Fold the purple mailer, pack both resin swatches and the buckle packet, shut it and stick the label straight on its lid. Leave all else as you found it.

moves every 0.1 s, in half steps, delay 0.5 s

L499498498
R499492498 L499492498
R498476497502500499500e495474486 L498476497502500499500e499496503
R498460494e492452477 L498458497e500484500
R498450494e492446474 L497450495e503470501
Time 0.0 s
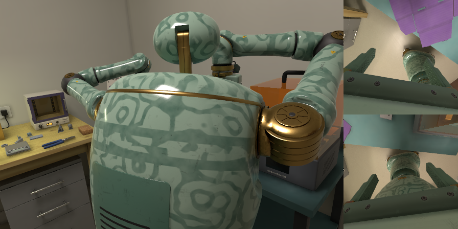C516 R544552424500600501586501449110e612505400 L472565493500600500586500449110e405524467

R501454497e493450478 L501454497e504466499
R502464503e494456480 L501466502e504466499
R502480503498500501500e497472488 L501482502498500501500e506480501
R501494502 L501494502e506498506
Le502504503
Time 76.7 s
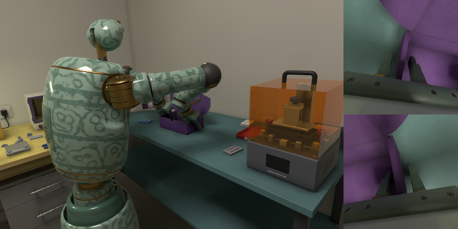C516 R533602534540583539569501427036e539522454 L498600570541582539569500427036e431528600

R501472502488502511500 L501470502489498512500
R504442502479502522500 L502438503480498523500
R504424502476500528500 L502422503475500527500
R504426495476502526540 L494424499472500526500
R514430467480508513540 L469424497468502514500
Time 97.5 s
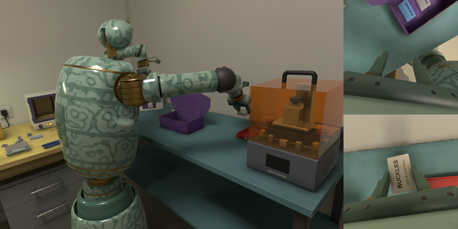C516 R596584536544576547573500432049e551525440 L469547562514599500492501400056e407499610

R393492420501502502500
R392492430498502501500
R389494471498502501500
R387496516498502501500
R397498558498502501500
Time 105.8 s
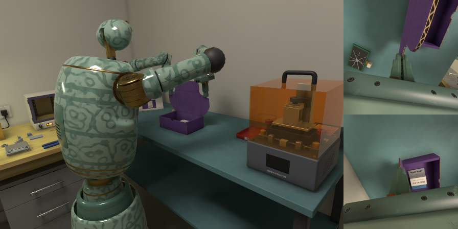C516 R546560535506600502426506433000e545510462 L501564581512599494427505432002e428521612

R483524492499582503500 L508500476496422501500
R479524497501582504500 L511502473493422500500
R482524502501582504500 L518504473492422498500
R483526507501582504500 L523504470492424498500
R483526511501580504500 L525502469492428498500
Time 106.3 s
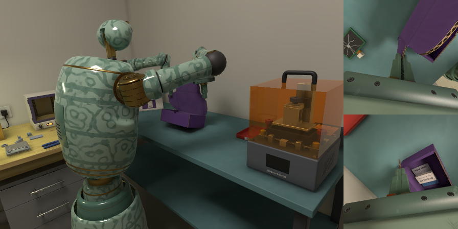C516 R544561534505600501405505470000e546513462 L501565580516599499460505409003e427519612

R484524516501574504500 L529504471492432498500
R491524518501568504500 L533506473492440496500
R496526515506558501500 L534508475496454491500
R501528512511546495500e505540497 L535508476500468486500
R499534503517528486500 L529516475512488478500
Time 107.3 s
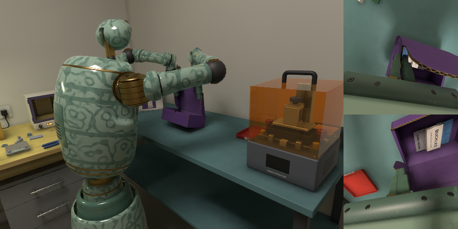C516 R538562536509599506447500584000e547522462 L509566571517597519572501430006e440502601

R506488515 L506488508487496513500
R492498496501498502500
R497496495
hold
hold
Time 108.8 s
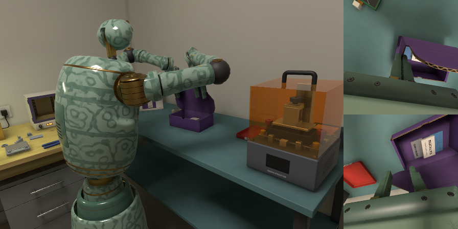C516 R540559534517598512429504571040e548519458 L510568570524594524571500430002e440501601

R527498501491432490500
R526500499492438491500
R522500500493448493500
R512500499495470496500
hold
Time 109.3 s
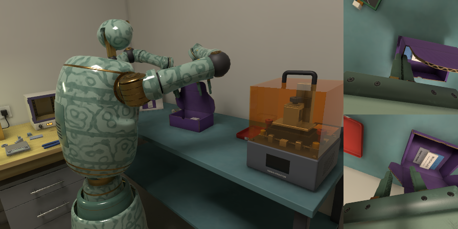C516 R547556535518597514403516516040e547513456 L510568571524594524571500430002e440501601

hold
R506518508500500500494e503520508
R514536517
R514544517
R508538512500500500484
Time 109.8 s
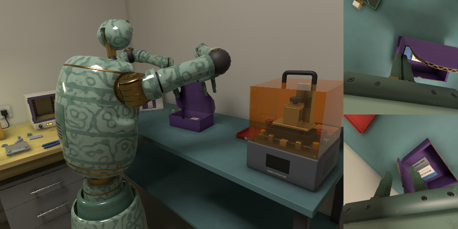C516 R552556535518597516406522473040e547511454 L510568571524594524571500430002e440501601

R503526508
R501516504502500499482
R500508500
R500502500500502500500 L500498500500500500500
R501500502494506506500 L503494505493500504500
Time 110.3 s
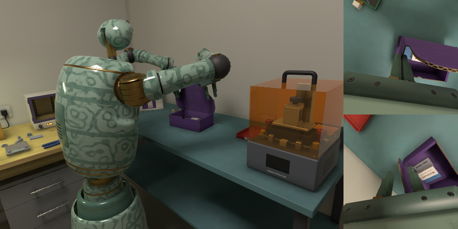C516 R555563538518597515406521472021e547516456 L510568571523594524571500430002e440501601

R503496505491514511500 L509490510488500511500
R503496505488530518500 L515488514485500513500
R498496504489544519500 L518490512483500514500
R494496502490562517500 L521490513485500513500
R487496502491574516500 L522492512488500511500
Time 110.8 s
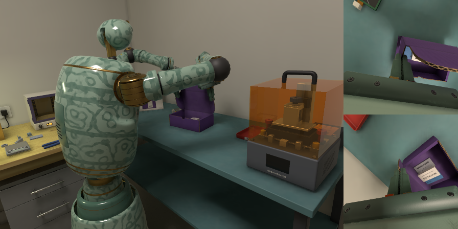C516 R555566539516598514406520474002e547518458 L510567571522595523571500430002e440501601

R481498501493582512500 L520494508491500508500
R477500498497584507500 L518496505495502503500
R477500501498582504500 L516498502
R478500503499578503500 L513498501498502501500
R481502503498566501500 L510498500
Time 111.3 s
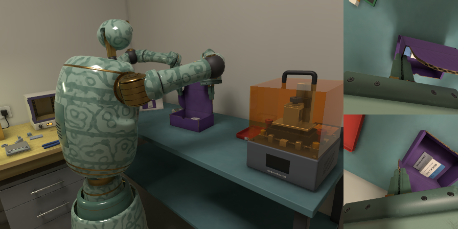C516 R554565540503600501401502517002e544516467 L515565574510599510571500429002e444503599

R487502502500554500500 L509498499500502500500
R491502501502536499500 L506498498501502497500
R494502499502520499500 L502498499501502497500
R494502499 L499498498
R496502498
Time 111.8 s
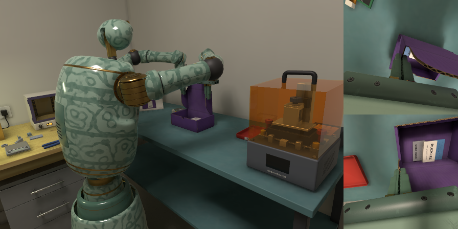C516 R549564541498600500436499577002e544519469 L519565575508599507570500428002e447505597

R498502497500500500500
L499498498
R499502498
R499502498499500498500 L496498498500500500500
R492504496504498492500e505514487 L492502496504500492500
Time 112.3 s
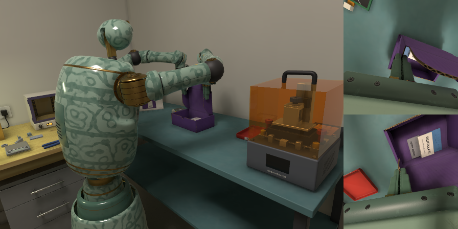C516 R547564541499600501451498587002e544520468 L520565575510599508569499427002e447505597

R486510490510498486500 L487506492510500486500
R482514483514498478500 L481510486517502479500
R478518481518498473500 L476514482521502474500
R475524481520498469500 L475518481523502470500e475502517
R475526481522498468500 L476522482525500469500e486508512
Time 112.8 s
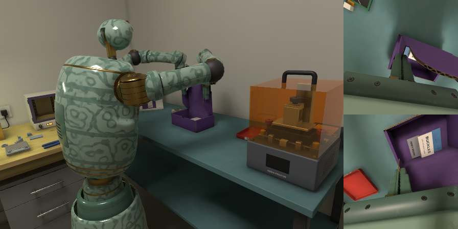C516 R547565541500600502451498587002e544520468 L520565575511599509568499427002e447505598

R477526484522500468500e506514467 L479524483525500469500e497506507
R480526485520500469500e505500475 L480524485523502470500e503506498
R481526486517498472500e503492483 L481524486523504473500
R484528487515494473500e502488489 L485524488522504475500
R489522491513496477500e499482496 L489518491518502480500
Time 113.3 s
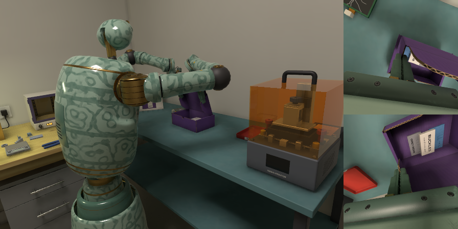C516 R542569537527594522449495586002e549528456 L514570571536589528567496426002e440505602

R490516492510498483500e498482504 L492514491514502485514
Re497488507 L497508495507502493500
R498504501
R500500500500500500500
L496498498
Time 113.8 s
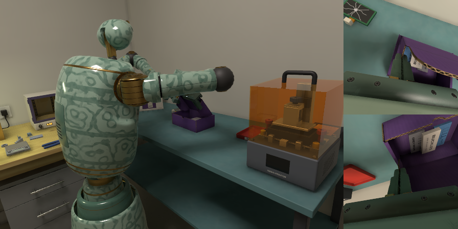C516 R538576534549578538446494584002e549526451 L509576568557570543564494424002e443507601

L483484490
L468470485501504502500
L459472511503526515500
L455480545505550533500
L460480556506566542500
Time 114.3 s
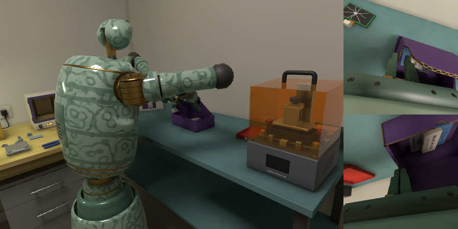C516 R537577533552576540445494583002e549524452 L509577567559567544564494423016e445508600

R498500501 L473470538506572544500
L483460518509576545500
L496460505509582549500
L506464494510588554540
L515470483510590554540
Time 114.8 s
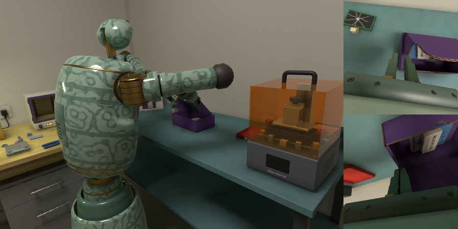C516 R537577533552576539445494584002e549524452 L500572572558575532543505410016e431506607

L521478471510586551539
L532488452510578547500
L542496438508568540500
L543506435505542525500
L537514444
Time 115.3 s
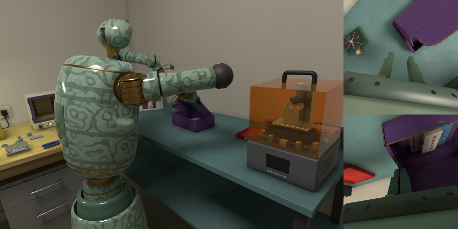C516 R537577533552576539445494584002e549524452 L499562574528596502458514410056e420500609

L521530467
R500500500500500500514 L507538486
L497530495
R496496498 L495514496
R481480486e497470499
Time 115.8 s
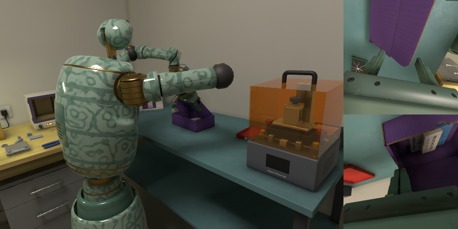C516 R537577533552576539445494583002e549524452 L509562560499600500419500441069e446498595

R474466472499500503500e494440492 L496502498
R511464459490498514500e498444451
R562474456479498526500 L496502498500500500504
R591480492475496534500 L489514491
R593486538473496535500 L479528483498500501509
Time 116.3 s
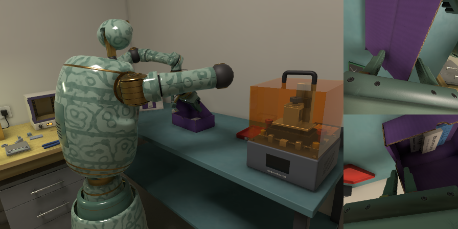C516 R536577533552576539445494584016e549524452 L509567558500600500419500441070e448501595

R567494581472494533500 L472538483
R534502600472494533540 L470542481500500500506
R491510605472496533540 L473542482
R460518605475496531540 L477542484498500501503
R449522602481496522538 L481540486498500501500
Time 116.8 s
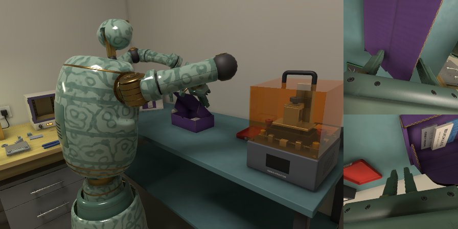C516 R548570527535589528444496583016e549515441 L508569556501600501420501441080e448502596

R453528592488498515500 L486538490
R465546562493500507500 L490534492
R478560532 L495530496
R492544513 L496526498
L497520499
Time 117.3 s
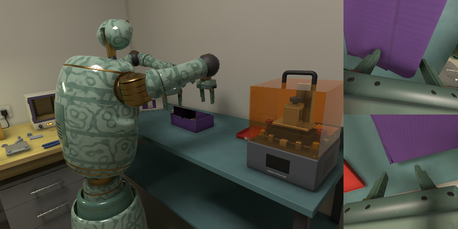C516 R549572553504600505441498581076e541515474 L501580552501600500419500441090e447506598

L499512498
R497500499
hold
hold
R489510495500498500500
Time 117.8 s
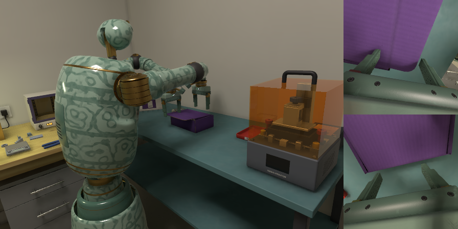C516 R543583565499600500441499580090e528524493 L500588551501600500419500441089e449511598

R483522492500496500500
R488528493
R496526498 L500496500500498500500
R499516498 L500478500499482496500
L499460496499462491460
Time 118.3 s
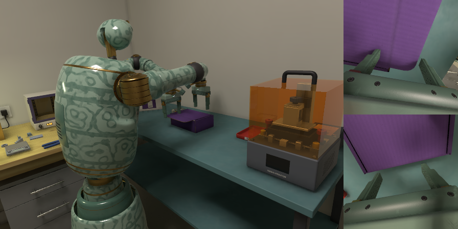C516 R543583565500600501440499580090e528524493 L499589551500600500420500441089e449512599

L492464477498432482460
L488478460495406475460
L503492447495392472460
L522502444495390472460
L531518450494392473500
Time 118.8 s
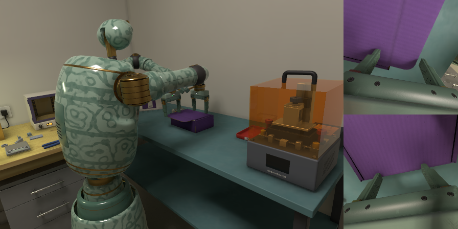C516 R541588564499600501439499579090e530526492 L500585550504600500428502430069e448508598

L526532460494398473500
L516550474496416476500
L508560487497436481500
L504558495497462488500
L498550497
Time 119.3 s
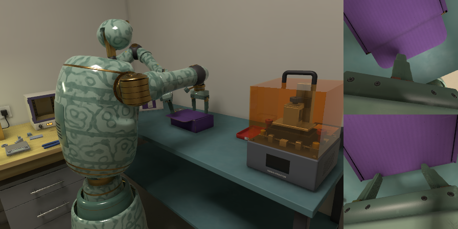C516 R541588564499600501439499579090e530527492 L502585538523597510515507401000e455495585

L480534485
L467520476
R500504500 L482508488
L511500509
R500502500 L522490519
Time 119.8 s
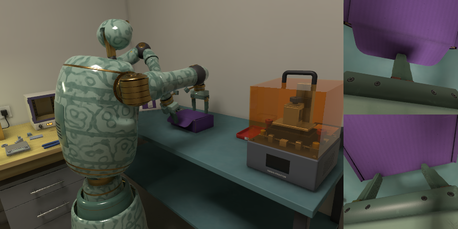C516 R541588564499600501439499579090e530527492 L504597535528594521560500420000e465496572

L521484517
R499502498 L521474517
L524468518
R497504499 L526464521
L527462523500500500500
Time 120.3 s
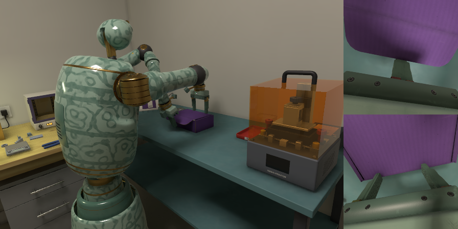C516 R541588564500600501439499579090e530527492 L502600533528594521560500420000e467499571

R497506499 L528464524
L532470526
R499508498 L537480530
L537490530
L528512524
